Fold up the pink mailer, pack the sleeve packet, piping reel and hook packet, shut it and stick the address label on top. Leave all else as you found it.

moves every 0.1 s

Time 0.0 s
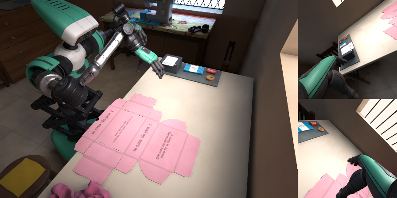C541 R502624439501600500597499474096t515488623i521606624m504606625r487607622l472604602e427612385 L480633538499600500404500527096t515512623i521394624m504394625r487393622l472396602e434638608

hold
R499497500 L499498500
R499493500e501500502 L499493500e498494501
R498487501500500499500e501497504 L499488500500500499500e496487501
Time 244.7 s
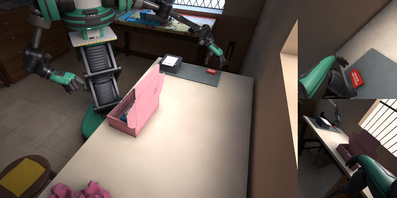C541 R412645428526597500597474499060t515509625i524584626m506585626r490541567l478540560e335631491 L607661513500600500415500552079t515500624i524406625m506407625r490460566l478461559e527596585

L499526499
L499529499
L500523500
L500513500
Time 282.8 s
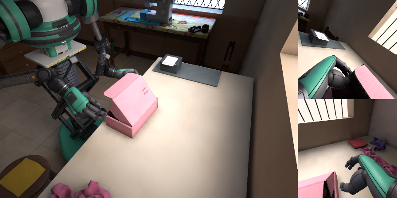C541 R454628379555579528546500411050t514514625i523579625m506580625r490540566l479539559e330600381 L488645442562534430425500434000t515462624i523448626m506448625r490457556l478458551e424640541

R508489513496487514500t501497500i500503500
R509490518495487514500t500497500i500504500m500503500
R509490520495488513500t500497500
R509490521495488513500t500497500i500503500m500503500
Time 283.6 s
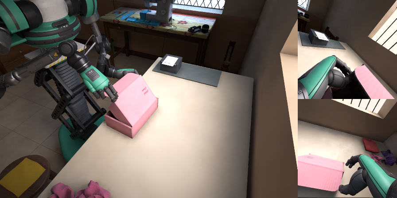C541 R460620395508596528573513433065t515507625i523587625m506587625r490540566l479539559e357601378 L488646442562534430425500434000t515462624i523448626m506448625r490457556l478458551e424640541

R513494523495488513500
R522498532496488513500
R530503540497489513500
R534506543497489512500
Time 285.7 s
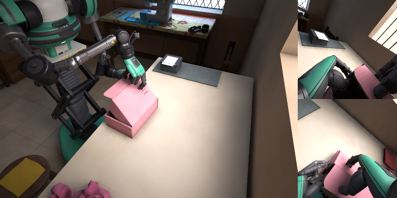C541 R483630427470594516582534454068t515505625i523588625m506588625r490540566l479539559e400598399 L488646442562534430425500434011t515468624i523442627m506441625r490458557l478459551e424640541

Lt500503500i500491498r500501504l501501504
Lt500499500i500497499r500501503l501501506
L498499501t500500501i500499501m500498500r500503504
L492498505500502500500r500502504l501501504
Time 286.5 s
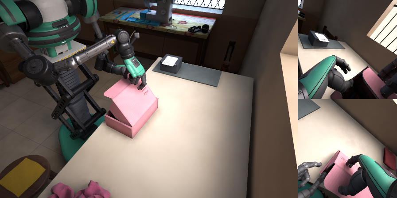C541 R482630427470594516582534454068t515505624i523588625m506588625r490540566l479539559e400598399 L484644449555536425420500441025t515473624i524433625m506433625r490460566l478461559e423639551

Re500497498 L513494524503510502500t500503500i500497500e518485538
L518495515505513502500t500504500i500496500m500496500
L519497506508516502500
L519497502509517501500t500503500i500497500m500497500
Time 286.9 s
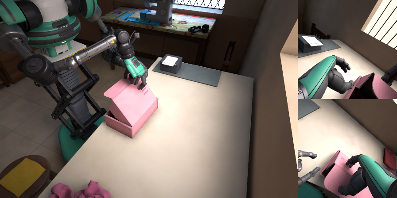C541 R483630427470594516582534454068t515505624i523588625m506588625r490540566l479539559e400597398 L491643454538544419409502459033t515477624i524429625m507429625r490460566l478461560e433632565

L519497502509517501500t500503500i500497500m500497500
L519497503509517502500t500503500e532473519
L519498503509517502500t500503500i500497500m500497500e532470517
L520498502509517502500t500503500e530469514
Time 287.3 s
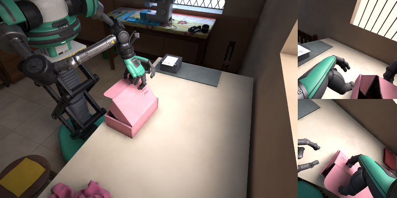C541 R483630427470594516582534454068t515505624i523588625m506588625r490540566l479539559e400597398 L498642455516555418402505483040t515480624i524425625m507425626r490460566l478461560e445621572

L520497502508517502500t500503500i500497500m500497500e528468511
L519497502508517502500t500503500e527468508
L519498502509517502500t500503500i500497500m500497500e526468505
L518498501509516502500
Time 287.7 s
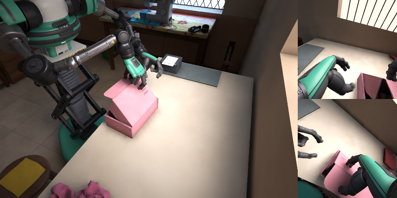C541 R483630427470594516582534454068t515505624i523588625m506588625r490540566l479539559e400597398 L506642455495565425400503509047t515484624i524422625m507422626r490460566l478461560e457608576

L517498499509516502500t500503500i500497500m500497500
L514498495508517500500
Rt499501500 L510498492507517498500t500503500i500498500m500498500
L505499488507517496500
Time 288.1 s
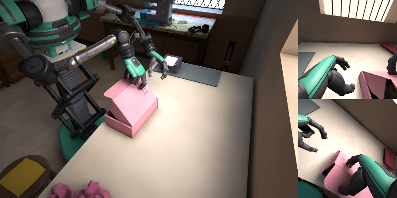C541 R483630427470594516582534454068t515505624i523588625m506588625r490540566l479539559e400597398 L510642453479574436406502533052t515487624i524420625m507420626r490460566l478461560e465599573

L503500485507517495500t500502500i500498500m500498500
Rt500501500 L502501484506517494500
L501501484506518494500t500502500i500498500m500498500
L501501484507518494500
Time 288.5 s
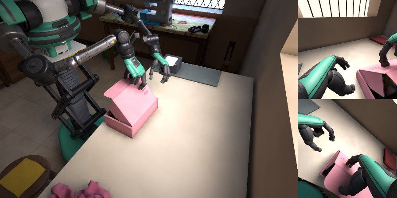C541 R483630427470594516582534454068t515505624i523588625m506588625r490540566l479539559e400597398 L511642447470581450418506557056t515489624i524418625m507418626r490460566l478461560e471596565

L501500483507517494500t500502500i500498500m500498500
L501501483506517494500
L501501483506517495500t501502500i500498500m500498500
L501501484507517495500
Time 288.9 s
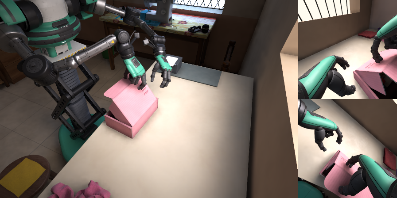C541 R483630427470594516582534454068t515505624i523588625m506588625r490540566l479539559e400597398 L511643440466588465436505576060t515491624i524416625m507416625r490460566l478461560e474596553

L501500483506517494500t500502500i500498500m500498500
L501501483506517494500
L501501484506517494500t500502500i500498500m500498500
L501502484506517494500
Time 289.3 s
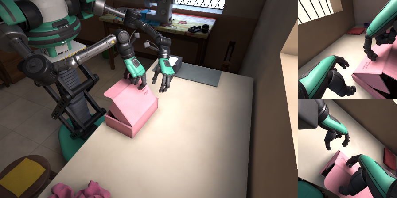C541 R483630427470594516582534454068t515505624i523588625m506588625r490540566l479539559e400597398 L511644434467593482458503591064t515492624i524414625m507414625r490460566l478461560e476596540

L501506486506515494500
L500517490504511496500t500501500i500499500
Rt501500500 L499528494502506498500
L499537498501502499500e494510488
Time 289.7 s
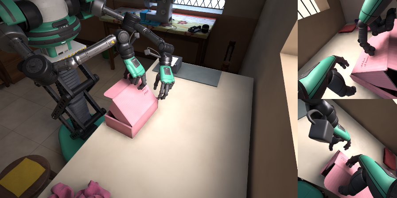C541 R483630427470594516582534454068t515505624i523588625m506588625r490540566l479539559e400597398 L511653430470595491471500596065t515493624i524413625m507413625r490460566l478461560e475597529

L498536501
L493527504
L490515506
L494505504
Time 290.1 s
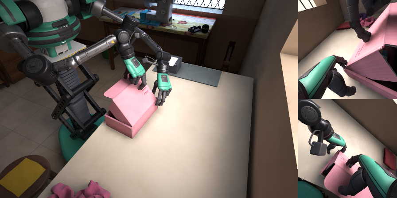C541 R483630427470594516582534454068t515505624i523588625m506588625r490540566l479539559e400597398 L509663432470595491471500596066t515493624i524412625m507413625r490460566l478461560e473601529

hold
Rt500501499 L499500500
hold
L500500498i500501501
Rt500501500 L502501493500502500500i500502501
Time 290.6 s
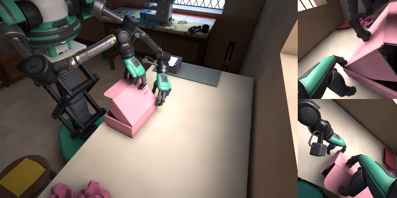C541 R483630427470594516582534454068t515505623i523588625m506588625r490540566l479539559e400597398 L509663431470595491471500596066t515493624i524412626m507413625r490460566l478461560e473601529

L502501490500504500500
Rt500501501 L499500493500504500500i500500499
L496500497
Li500499500
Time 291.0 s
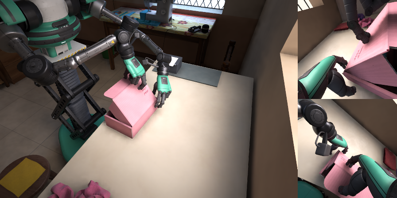C541 R483630427470594516582534454068t515505624i523589625m506588625r490540566l479539559e400597398 L508663428470595492475500597065t515494624i524413625m507413625r490460566l478461560e473601524

hold
hold
Rt499500500
R499502500499501498500i500499500
R495506501496503493500t500501500m500499500
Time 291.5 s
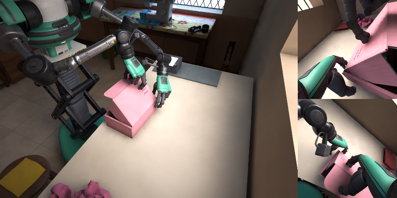C541 R483631427471595516582533454068t515505624i523588625m506588625r490540566l479539559e400597398 L508663429470595492475500597066t515494624i524412626m507413625r490460566l478461560e473601524

R492510502494504489500
R492511502492503487500t501508500i500497500m500496500r500500499
R495509502491501486500r500501498l500501498
R496508502491500485500t500508500i500496500m500496500
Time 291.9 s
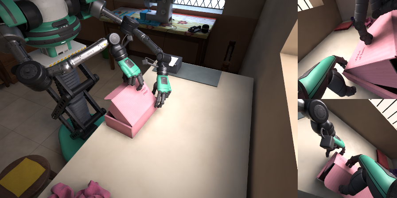C541 R481634428490599506585512448063t515509624i524586625m507586625r490540565l479539559e393602395 L508663429470595492475500597066t515494624i524413626m507413625r490460566l478461560e473601524

R497508501492500485500t500507500i500495500m500495500r500500498
R497509501492500485500t500506500i500495500m500495500
R497509501491500486500t500506500i500495500m500495500r500500499
R497509501491500486500t500507500i500496500
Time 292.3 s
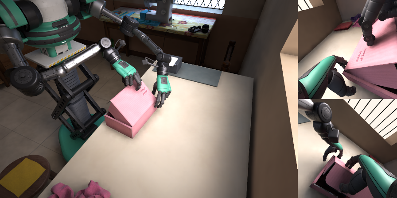C541 R480637428511599493585487448054t515513624i524582625m506582625r490540563l478540557e386606392 L508663429470595492475500597066t515494624i524413626m507413625r490460566l478461560e473601524

R498509501491500485500i500496500m500496500l501500499e488506497
R498510501491500485500e489507497
R498510500491500485500t500506499i500496499m500496499e489508499
R498510500491500485500i500498500e490510501
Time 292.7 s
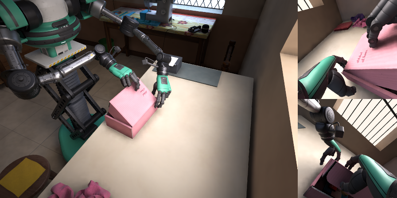C541 R480640428531593481579463451046t515517624i524578625m506578625r490541563l479540556e382609391 L508663429470595492475500597066t515494624i524412626m507413625r490460566l478461560e473601524

R499508500492500487500e491508502
R499507500495500492500i500499500e495505501
Rr500500499 Li500502499
hold
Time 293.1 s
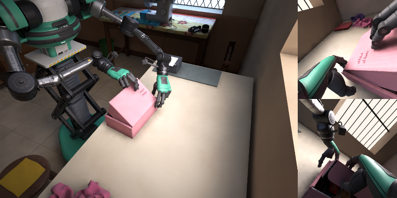C541 R480642428543587474574450455042t515520623i524577625m506577625r490541563l479540556e379611392 L508663429470595492475500597066t515494624i523412625m507413625r490460566l478461560e473601524

hold
R498506500497501495500
R495512502494501491500
R494515503494500491500t500504500i500496500m500496500 Li501502501
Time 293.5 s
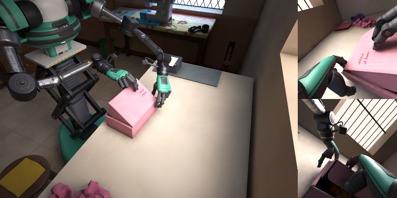C541 R479644429548583470570444456042t515520623i524577625m507577625r490540562l479540556e378613393 L508663429470595492475500597066t515494624i523412625m507413625r490460566l478461560e473601524

R494515503496500493500
R494515503
R494514503500500500500i500497500m500497500
R495509503504500507500t500502500i500499500m500499500
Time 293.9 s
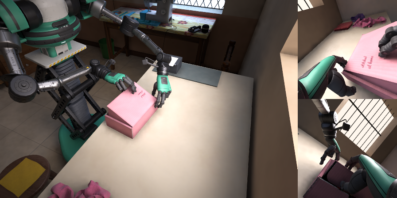C541 R477649430553579468567438458043t515518624i524577625m507576625r490540562l479540556e376616394 L508663429470595492475500597066t515494624i524412626m507413625r490460566l478461560e473601524

R495505502508500514500t500501500i500500499m500500499e502495497 Li500503500
R495502502510500516500t500500499i500501500m500500499e504493496
R495502502510500517500e505494497 Li500502500
R496502503510500517500t500499500m500499500e506495499 Li500499500
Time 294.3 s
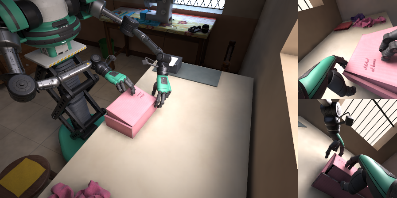C541 R474651432534591479578460452046t515518623i524579625m507580625r490540562l479540556e377614393 L508663429470595492475500597065t515494624i524415626m507413625r490460566l478461560e473601524

R496502503510500517500t500497500i500502500m500501500e507495500
R497504502510500517500t500490501i499509500m500508501r500500501l500500501 L500499500
R498506501510500516500i499510499m499508500r500500502l500500502
R499511501508500514500i500506499m499507500
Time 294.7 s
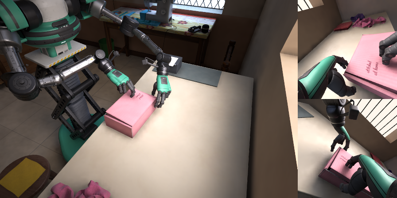C541 R472653433511599493584487448060t515510624i523586625m507585625r490540563l479540557e380612393 L508663429470595492475500597065t515494624i524413626m507413625r490460566l478461560e473601524

R499515500506501511500t500497500i500501500r500500502l500500502
R499512500504501506500i500498501r500500502
Rm500502501
Rl500499501
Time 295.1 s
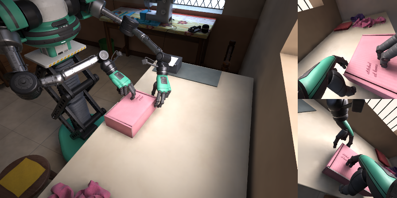C541 R471655434503600499585497447066t515508624i523588625m506589624r490540566l479540559e381612394 L508663429470595492475500597065t515494624i524413626m507413625r490460566l478461560e473601524

Rm500500501
Ri500497500
Ri501497500
Rm501500502
